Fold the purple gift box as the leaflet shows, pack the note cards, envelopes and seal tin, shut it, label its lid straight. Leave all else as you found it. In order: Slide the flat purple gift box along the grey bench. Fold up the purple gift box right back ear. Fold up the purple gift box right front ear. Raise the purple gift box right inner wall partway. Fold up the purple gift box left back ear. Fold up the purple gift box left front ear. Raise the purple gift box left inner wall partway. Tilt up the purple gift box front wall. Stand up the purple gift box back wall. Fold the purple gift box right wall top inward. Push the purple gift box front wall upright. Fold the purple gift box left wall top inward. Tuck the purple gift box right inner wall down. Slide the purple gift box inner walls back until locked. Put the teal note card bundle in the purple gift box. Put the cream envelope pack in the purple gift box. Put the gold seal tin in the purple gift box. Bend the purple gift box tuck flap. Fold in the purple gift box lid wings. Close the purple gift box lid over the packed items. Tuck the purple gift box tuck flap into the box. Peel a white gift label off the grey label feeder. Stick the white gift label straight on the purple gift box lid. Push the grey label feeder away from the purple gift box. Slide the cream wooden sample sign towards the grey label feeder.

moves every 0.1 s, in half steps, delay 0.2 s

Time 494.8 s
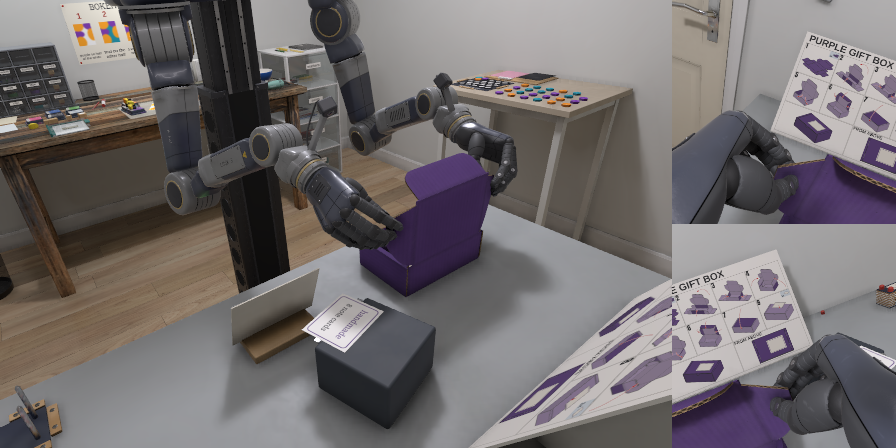C530 R517581389582556491498487401000t515540624i520554625m503555626r486551622l472552610e417594458 L564581423482556419406514530000t515462623i520448624m504448625r487449622l472449609e518594534

R506504532496532484500 L467506503485468500500
R508502531498530486500 L466504501488472503500
R511500528500518489500t500511497r502496498 L469502498492482501500
R516500524500506494500 L472502494t500491497i500508497r500499500
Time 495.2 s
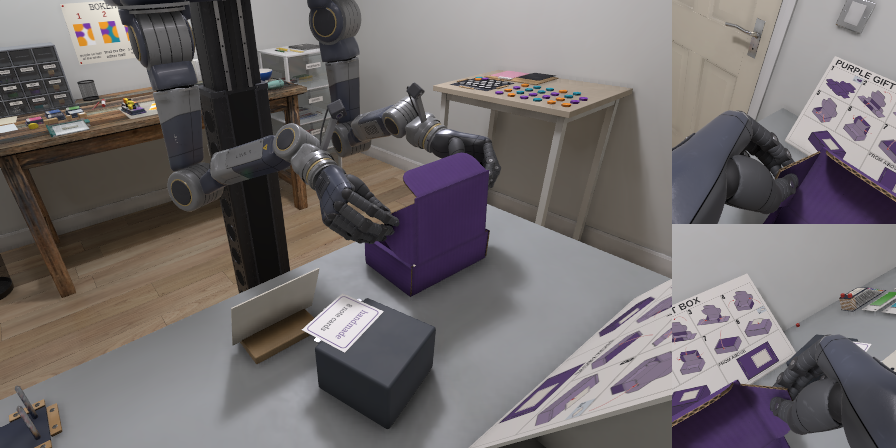C530 R517582395582546465470483406000t515541624i520555625m503555626r487551622l472552610e417596466 L559581425506546411401517502000t516461623i520445625m504448625r487452621l472449609e504596537

R519500520t499510496i500492497r501498500 L474502489i500508497r500500501
R518500518i500490496r500502501 L476502488498502501500
R519500516498498501500t498509496i500490496m501498499r499501501 L477502486
R519500514498494501500 L481502484499506498500
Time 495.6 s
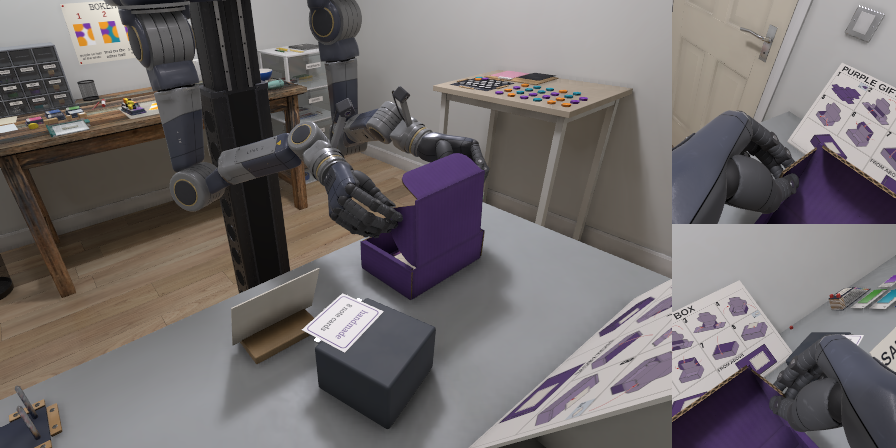C530 R519582398582544462466484408000t516541624i521558626m504553624r488548621l472552610e418596466 L555582424510544411401517498000t516461624i521445625m504449625r488452622l472449609e503596538

R505500502499482503500 L496502495503516497500
R489500489499472507500 L513500505507528495500t497491497i500509497m500502499
R482498477497468508500 L526498507509532494500
R483496470497470508500 L532496504506530493500
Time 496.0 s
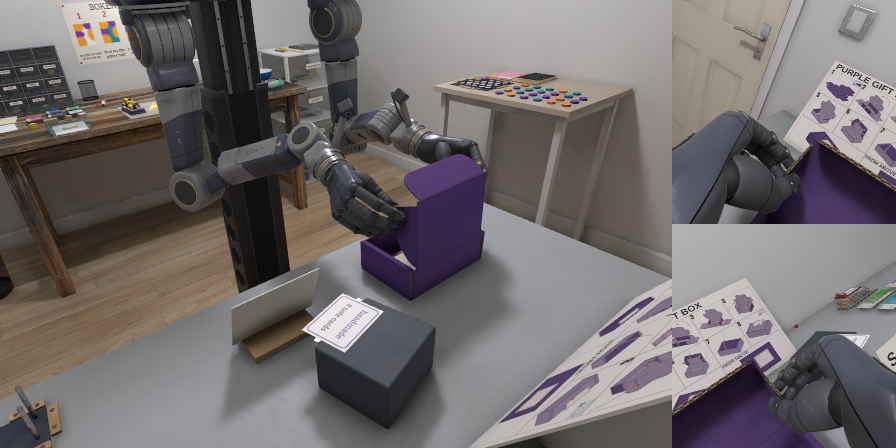C530 R519582398583545467472482406001t517541624i521559626m504554625r487548621l472552610e418596466 L555582423505545411402518504000t517461624i520443626m504448625r488453622l472449609e503596538

R489496479497482503500t497509497i500488496m500499500 L522496502503518497500i500511496
hold
hold
L499498503
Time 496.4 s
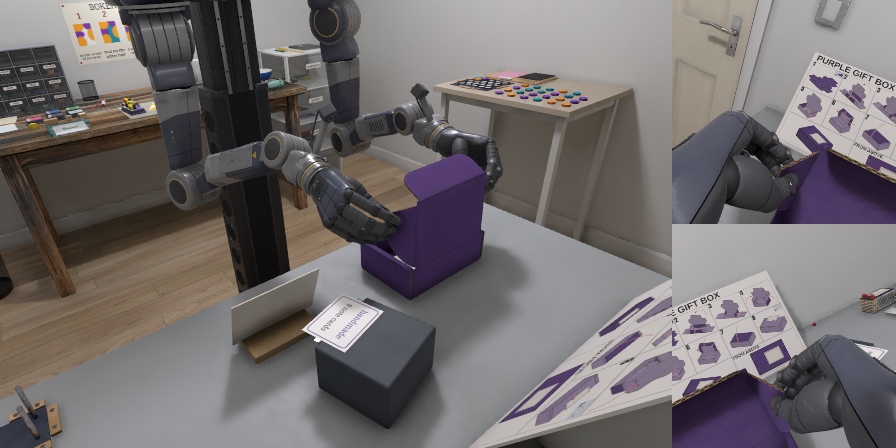C530 R517582394586548480488480403000t516541624i521556626m504554625r487548621l472552610e415596468 L560582424491548413404520521000t516460623i521445625m504448625r487452622l472449609e505596538

hold
hold
L498500501t498492497r500502499
R501498502
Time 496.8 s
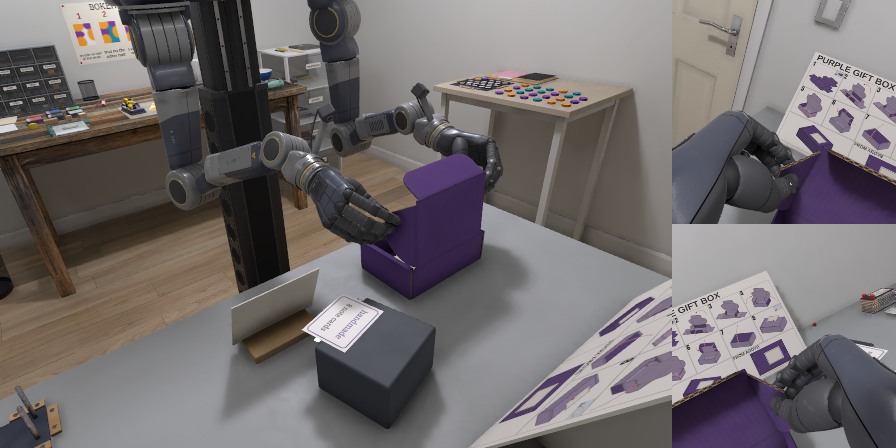C530 R517582394586548480488480403000t516541624i522556626m504554625r487549621l472552610e415596468 L560582424492548413404520520000t516460623i521446625m504448625r487452622l472449609e505596538

R501498502
hold
R501500502
hold
hold
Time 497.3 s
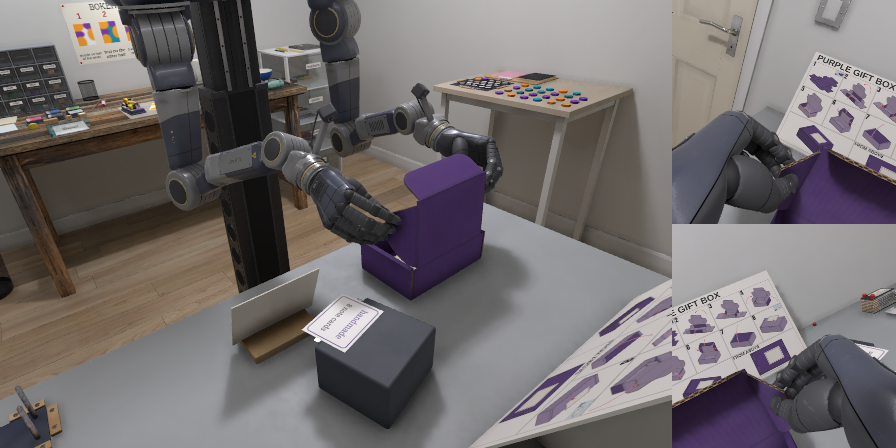C530 R517582394586548480488480403000t515541624i522556626m504554625r487549621l472552610e415596468 L560582424492548413404520520000t516461623i521446625m504448625r487452622l472449609e505596538

Rt498506498i499493498 Lt499494498i499506498r501501499
Rt499502500i500498500m500499500 Lt500498500i500502500m500501500r500501500
Rt500499500i500501500m500501500r500501500l500501500 Lt500501500i500499500m500499500r500499500l500499500
Rt500498500i500502500m500503500r500503500l500503500 Lt500502500i500498500m500497500r500497500l500497500
Rt500496499i500503499m500504499r500504500l500504500 Lt500504500i500497500m500496500r500496500l500496500
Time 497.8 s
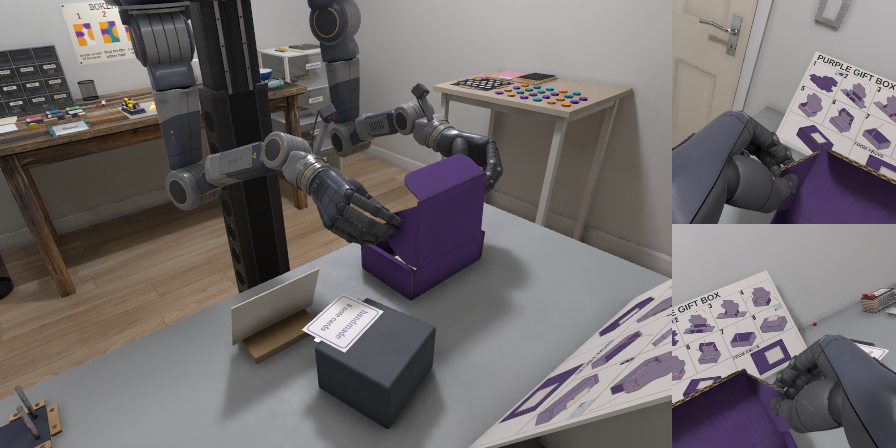C530 R517582394586548480488480403000t515541624i521557626m504554625r487549621l472552610e415596468 L560582424492548413404520520000t516461624i521445626m504448625r487452622l472449609e505596538

Rt500495500i500504499m500505500r500506500l500506500 Lt500505500i500496500m500494500r500494500l500494500
Rt500493500i500505499m500506500r500511500l500511500 Lt500505500i500494499m500492500r500487500l500489500
Ri500504500r500509500l500509500 Ll500490500
Ri500502500r500507500 Li500498500
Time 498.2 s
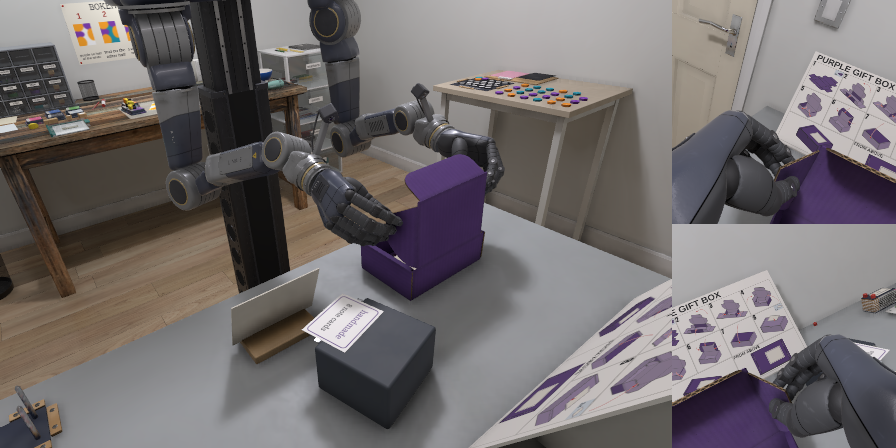C530 R517582394586548480489480403009t516537624i522561625m504559625r487554621l473557610e415596468 L560582424491548413404520521009t516465624i521441626m504443625r487447622l472444609e505596538

Rt500498500i499500500 Lt499501501l500497500
hold
Ri500499500
R496498502498498501500t499496500i500502500m500503500r500504500l500503500 L499498503499502498500t500503500i500497500m500497500r500497500l500497500
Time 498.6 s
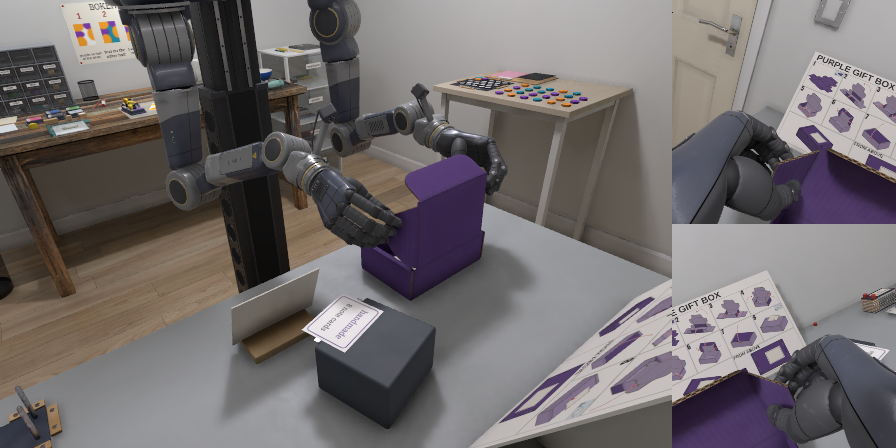C530 R517582394586548480488480403016t516532624i521564625m504562625r487562621l473565610e415596468 L560582424491548413404520521016t515468624i521438625m504438625r487437622l472435609e505596538

R489494500499492503500 L504494509501508497500
R480488499498486505500 L507488517503514497500
R468480496496476506500i501500500 L514480529504524494500
R461474494494468507500t500495500i500505500m500506500r500505500l500506500 L519474536506532493500t500505500i500496500m500496500r500496500l500495500
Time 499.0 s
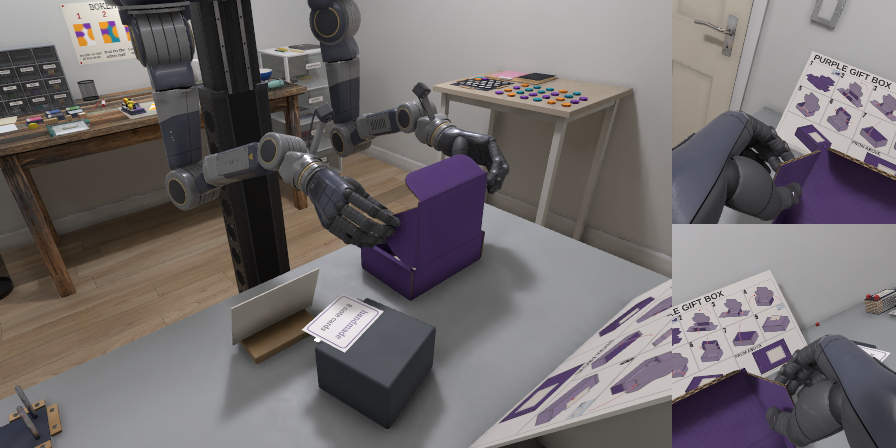C530 R515581394586549484494478402022t515528624i521566625m504565625r487566621l473567610e414596468 L561581426487549414406522526021t515471624i521435625m504435625r487434622l472433609e505596538

R468472489492466507500t500486500i500513500m500514500r500512500l500513500 L520472528507536491500t500513500i500487500m500487500r500489500l500487500
R480478489493464509500t500486500i500514500m500514500r500512500l500513500e494494453 L517476515506536489500t500515500i500486500m500486500r500486500l500486500e570486502
R491484484492464512500r500510500l500510499e493488436 L519484503509536490500e580480500
R497488482492464512500e497484430 L517488495511536489500e582472495
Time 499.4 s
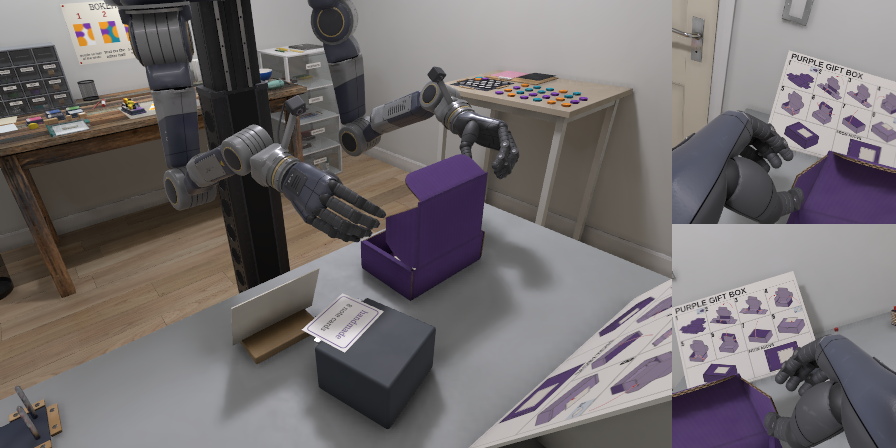C530 R509576392585553500516475405038t515521624i521574625m504574625r487574621l473576610e413596467 L564576432472554420415525547036t515479625i521427625m504427625r487427622l472424610e511595538

R502488484492464512500 L516488491511534489500e581468491
R502490484492464512500 L514490492509534490500e578464490
R505492485492464512500 L511492489509534490500
R507494486492466512500 L509496485511534489500
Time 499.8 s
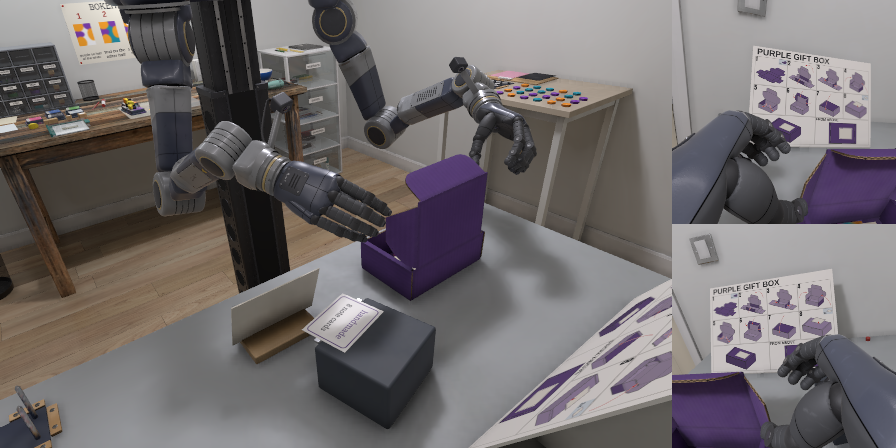C530 R509574388575562521547472416052t515514624i521580625m504580625r487581621l473583609e412591448 L568574431456563437436527572052t515487624i521420625m504420625r487420622l472418609e533588537

R514500488492466512500 L505502481511534489500
R520506490492466512500 L501506476508534488500
R526510494492466512500 L496510474508534488500
R529514497492466512500 L493514473511534489500
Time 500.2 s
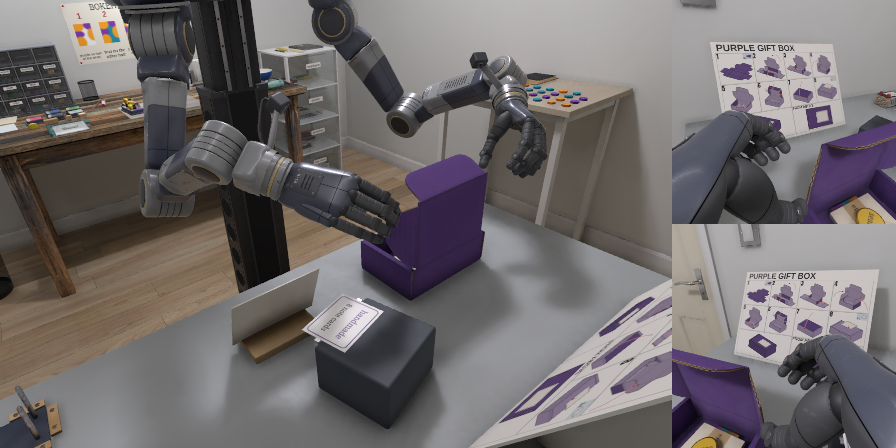C530 R511574386563570534567473431052t515514624i521580625m504580625r487581621l473583609e413586437 L569575428448571452456525586052t515487624i521420625m504420625r487420622l472418609e544581533

R529516497492466512500 L491514473509530490500
R525514498492470512500 L491512478507524491500
R515506500494482507500 L494506490505514496500
hold
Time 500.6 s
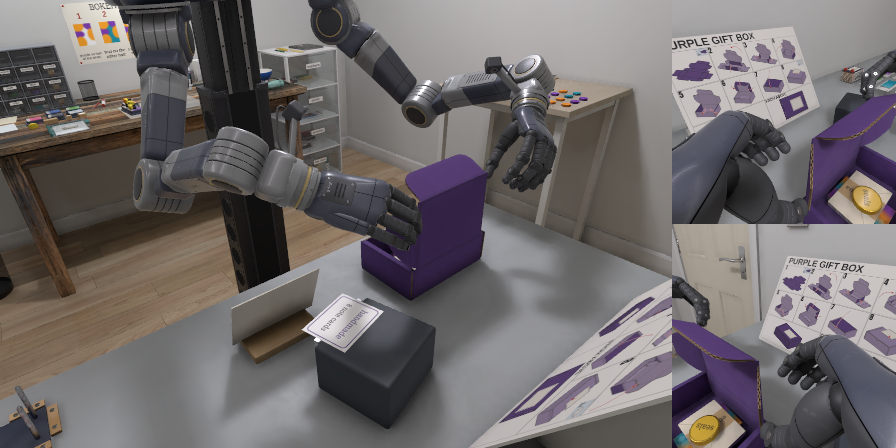C530 R517579385544578545586477455052t515514624i521580625m504580625r487581621l473583609e420574423 L567579422444578472482521596052t515487624i521420625m504420625r487420622l472418609e553570523

hold
hold
hold
L500500500
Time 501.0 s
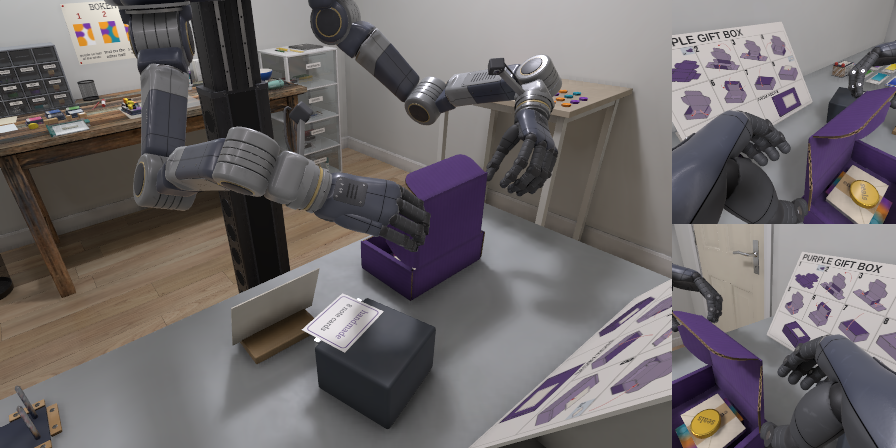C530 R518579385542579545587477457052t515514624i521580625m504580625r487581621l473583609e420573422 L567579422444578474484520597052t515487624i521420625m504420625r487420622l472418609e554569522

R498502501
hold
hold
hold
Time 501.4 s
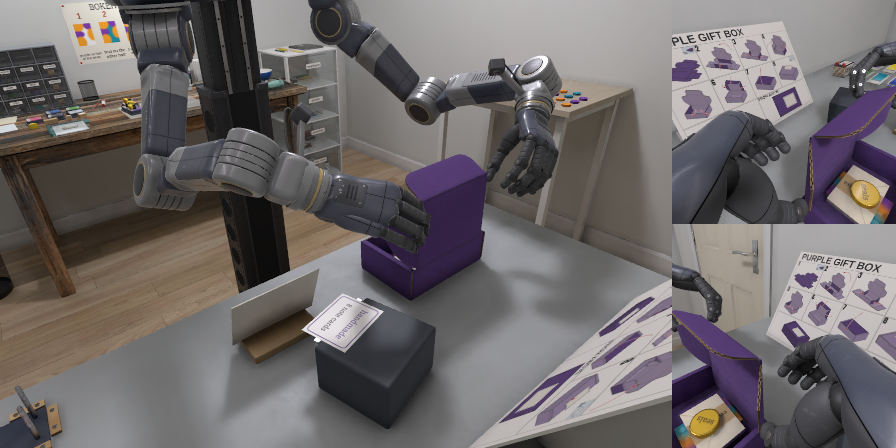C530 R518579385543579545587477457052t515514624i521580625m504580625r487581621l473583609e420574422 L567579421444578474484520597052t515487624i521420625m504420625r487420622l472418609e554569522

R497498499
R503498490501496502500 L498498496502496499500
R507498484503496503500t500501500i500499500m500499500r500499500l500499500 L497498493502494499500t500499500i500501500m500501500r500501500l500501500
R511498495503502501500 L489500489501490502500
R513500510502508499500t500500501m500500501r501500500 L481500490500488504500i499500500m501500500r501500500l500499500
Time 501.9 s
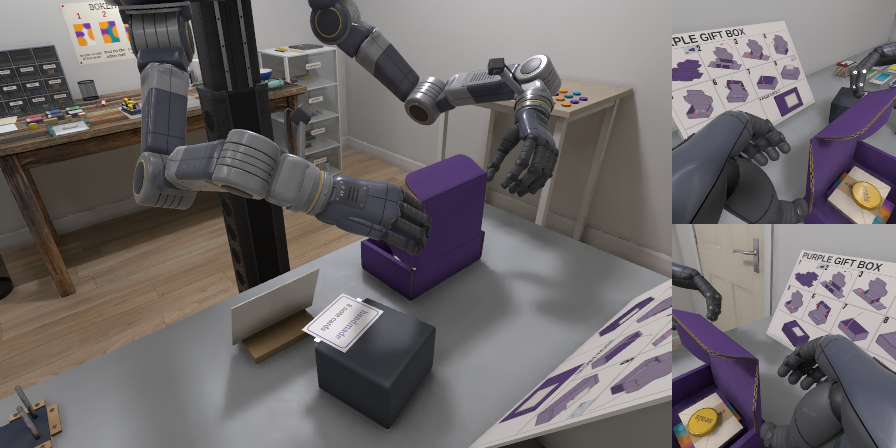C530 R518579384541579546588478458052t515514624i521580625m504580625r487581621l473583609e421572421 L567579421444579474482520596052t515487624i521420625m504420625r487420622l472418609e554569522

R512498519503508497500m500501500 L476498495499490503500i500499500r500499500l500499500
R511498521503508497500t500501500m499500500r500499500l500499500 L474498495499492503500t501499500i500501500r500501500l500501500
R511500521500504500500t501506500i500497500m500498500 L474498495t501494500i500503500m500501500
R513500521498498501500t501510499i500495500m500497500r500496500l500496500 L475498493500502500500t501490499i500505500m500502500r500506500l500506500
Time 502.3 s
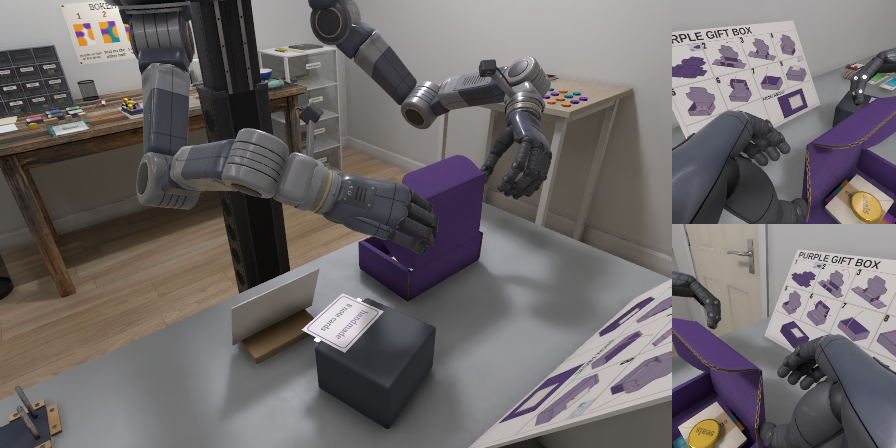C530 R521579385544577546586478454051t514514625i521580625m504580625r488580621l473582609e422573422 L564579418445578469475519595051t514486624i521420625m504421625r488420622l472417609e551572522

R513500521499496498500t502513498i499493499m500496499r500497500 L478500494499504498500t502487499i500506500m500503500
R510498520499496498500t502509499r500495500l500495500 L480500493497504499500t502493499i500503500m500502500
R509498518498500496500t502510498i500494499m500495499 L481498495497500499500t502492499i500504500m500502500
R510496515498504494500t502505499i500497500m500497500r500495500l500495500 L479498496496496500500i500505499e494508507
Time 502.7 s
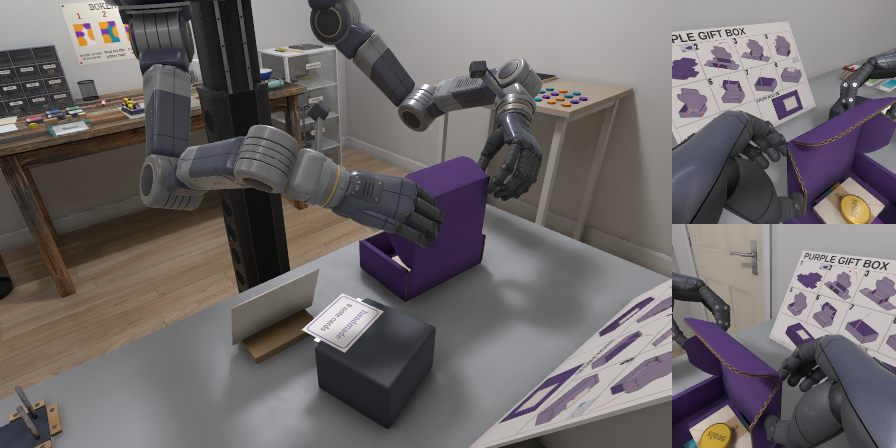C530 R524579390544578546587478455037t514523623i521573625m504576625r488576621l473578609e423574423 L559579417444577469475520595042t514480624i521424626m504423625r488425622l472423609e550573522

R510498515500506494500t502503500i500499501r500495500l500495500 L479500496494494500500t502488498i500508499m500504500r500504500l500504500
R510498515500506494500t502503500i500500501m500498500r500494500l500495500 L480500493494494500500m500504500r500505500l500505500
R510500513498506494500i500499500m500498500l500496500 L482500492494496500500i500508499
R511500511497504493500t502505499i500497499m500498500r500497500 L484500492494496500500t501488498i500509499m500503500r500503500
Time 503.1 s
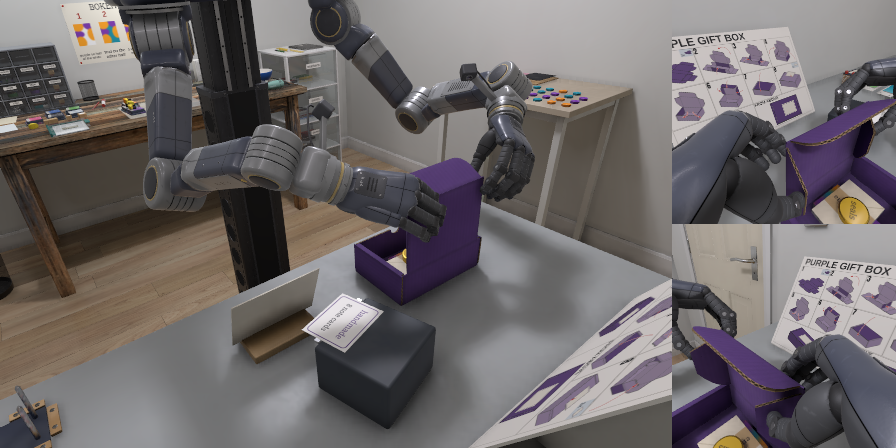C530 R526579392548576543584474452032t514525623i521571625m504573624r487570621l473572609e423577426 L556579415446576464472523593039t514479624i521424625m504427625r488429622l472427609e548576524

R511500511496502491500t502506499i500496499m500498500r500498500l500498500 L486500493491496499500t501487498i500510499l500501500
R511498511496502491500t501507499i500496499m500498500 L487500495491496499500l500501500
Rt501507499m500498500l500498500 L492498497494498500500
Rt500502500i500499500m500499500
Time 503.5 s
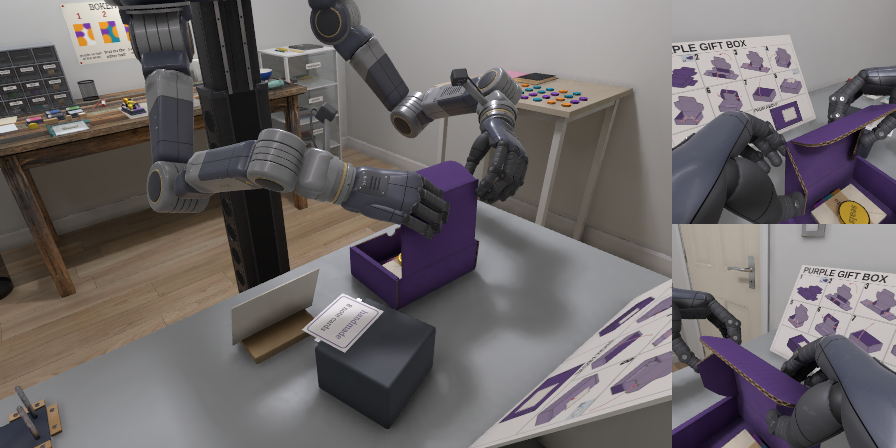C530 R529579394553574541581469451027t515527623i521569625m504570624r488567621l473569609e423579428 L554579413447575459469528591038t514480624i520424626m504429625r488431622l472429609e545578524

hold
hold
Rt500501500 L493500499498500501500t501492499i500504500
L495500498t499500500i500501500
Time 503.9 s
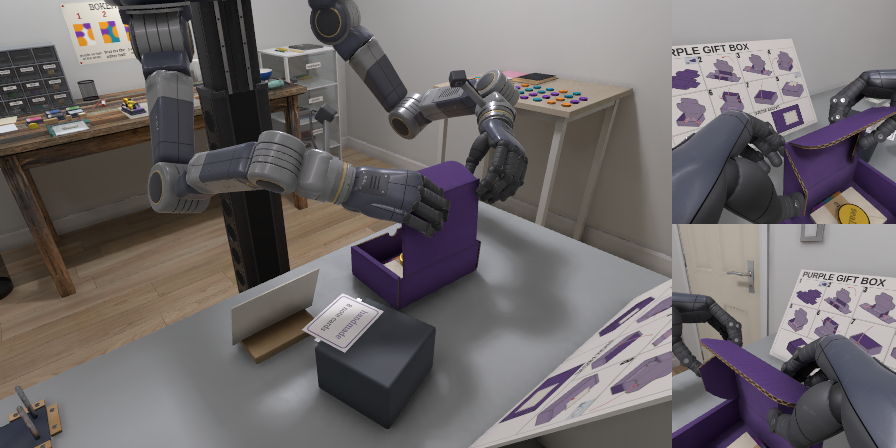C530 R529579394555574540581467451026t514528623i520569625m504569624r488567621l473568609e423580429 L554579413447574458468529590038t514480625i520425626m504429625r488431622l472429609e544579524

L496500500499498503500t500502500i500499500m500498500r500498500l500498500
Ri501498500 L499500498499498503500t500503500i500497500m500497500r500497500l500497500
Rt500504499i501496499m500499500r500498500l500499500 L499500498499498503500t501503500i500495500m500495500r500495500l500495500
R499500503t500505499i500495499m500498500 L498500496501498502500t501499500i500499500m500499500r500499500l500499500
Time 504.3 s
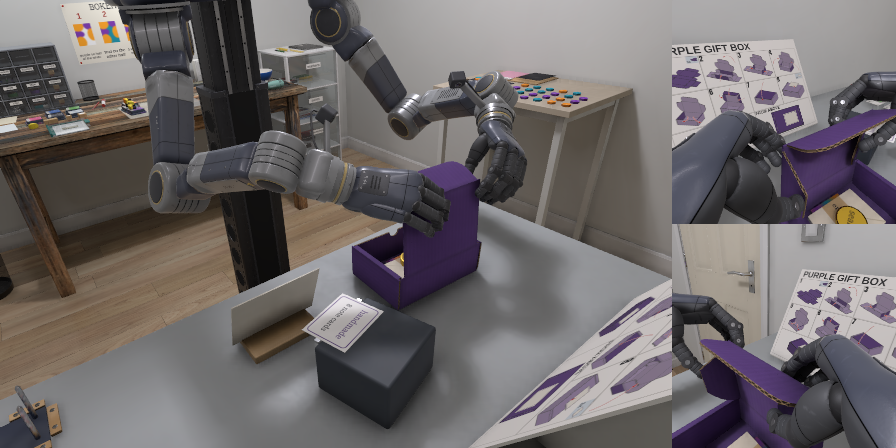C530 R529579394554574540581467451026t514528623i520569625m504569624r488567621l473568609e423580429 L553579413447573457467529590041t513482625i520424626m504429625r488431622l472428609e544579525

Rt500506499 L498500494503498501500t502504500i500498500m500495500r500492500l500492500
Rt500507499i500494499m500498500l500499500 L498498494t502502500i501500500
Rt500507499i500493499m500498500r500499500 L495498493503498501500t502501500
Ri500492499l500499500 L491500493t502496500i501503500m500501501r500501500l501501500
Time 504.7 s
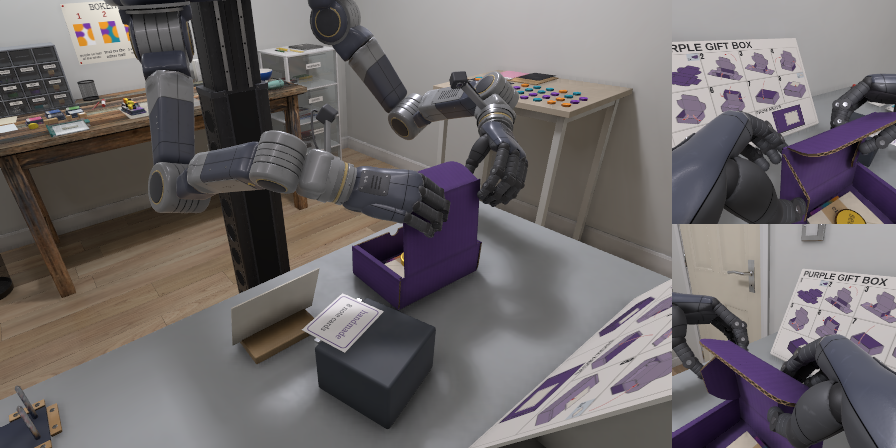C530 R529579394554574540581467451023t514530623i521569625m504567624r488565621l473567609e423580429 L553579411446572457465528590049t513486625i520421626m504424625r488425622l472422610e544579524

Rt500503499i500494499r500498500l500498500 L489500494t502493499m500501500
Rt499500500i500495499 L488500492500502500500t502488499i500504499m500503500
Rt499498501i500496500m500501501 L486498493t502484498i500506499m500504499
Rt499497501i501497500 L486498493499502498500t501489499i500504499m500503499r500503500l500503500
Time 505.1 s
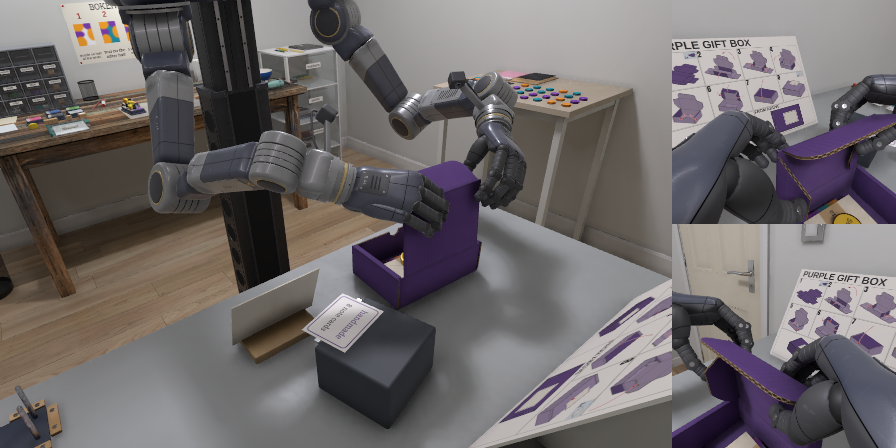C530 R529579394554574540581467451020t514532623i521569625m504566624r488563621l473565609e423580429 L551579409446573458465527590045t515484624i521424626m504423625r488424622l473421610e544578522

L489498494497504497500t501496500i500501500m500501500r500505500l500505500
Rt500498500i501498499m500501500 L490498496497504497500t501497500i500502500m500502500r500507500l500507500
L491498495495504498500l500506500
Rt500499500 L491498495495504498500t501496499i500502500m500503500r500504500
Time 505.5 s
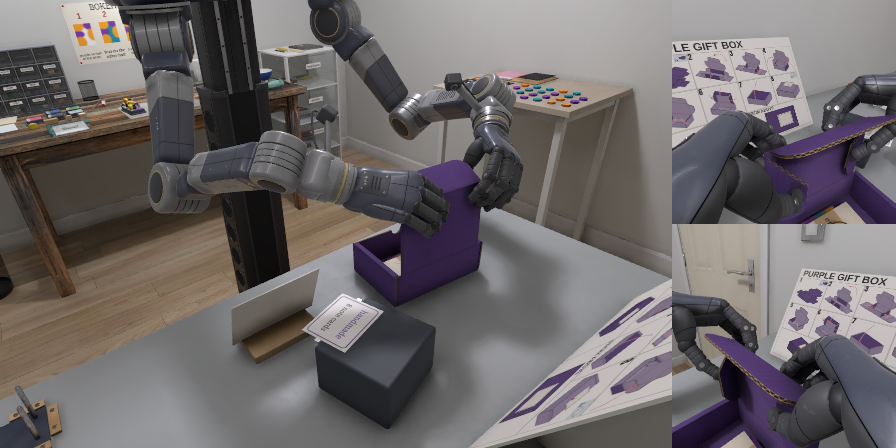C530 R529579394554574540581468451024t514528624i521568626m504567625r488563621l473565609e423580429 L549579408446573458468528590035t515476624i521427625m504426625r488428622l473426610e544578521

Ri500499500 L492500497495504498500t501496499i500502500l500503500
L493500499495506498500t501496499i500502500m500502500r500502500
L495498498495506498500t501496500
Ri500499500 L497498497497506497500i500502500m500502500l500501500
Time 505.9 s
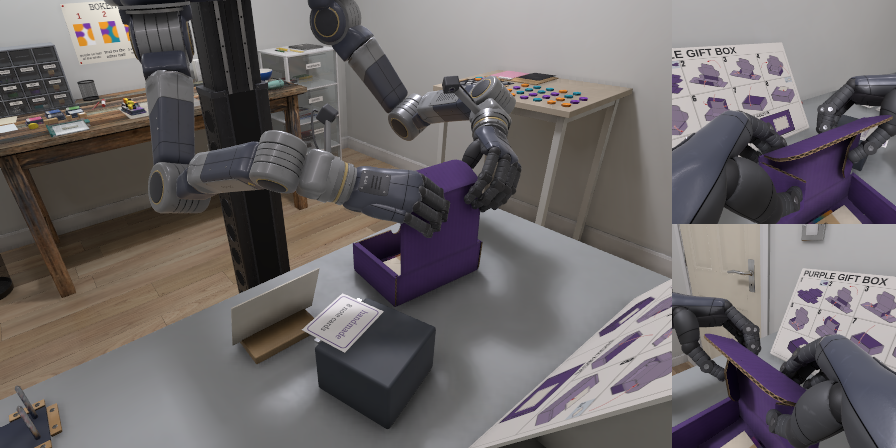C530 R529579394554574540581468451026t514527624i521568625m504567625r488563621l473565609e423580429 L548579407445572457472532590029t514474623i521430625m504429625r488432622l473430610e543579521

Lt501498500r500501500l500501500
Rt501500500 Lt501498500r500502500l500502500
Lt501497500i500502500m500501500l500502500
Lr500502500
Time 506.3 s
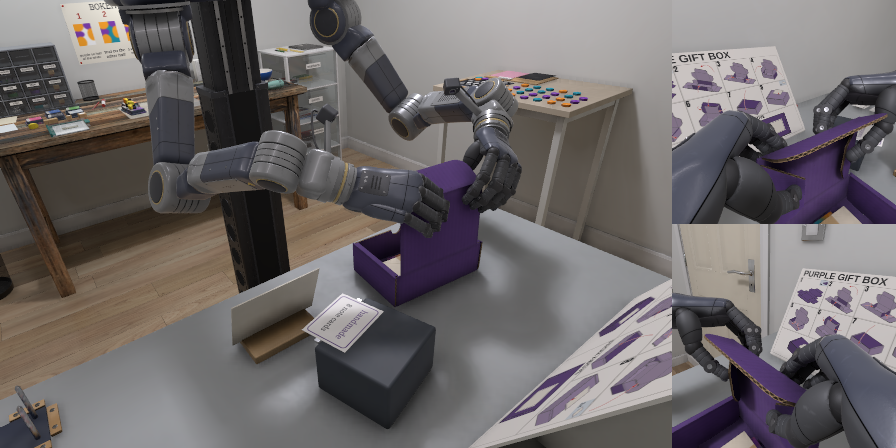C530 R529579394554574540581468451026t514527624i521568626m504567625r488563621l473565609e423580429 L548579406445572458475534591027t515473623i521431625m505431625r488433622l473431610e544578520

Lm500501500l500502500
Rt500501500 Lt501497499i500502499m500502500r500502500
hold
Lt501498500i500502500
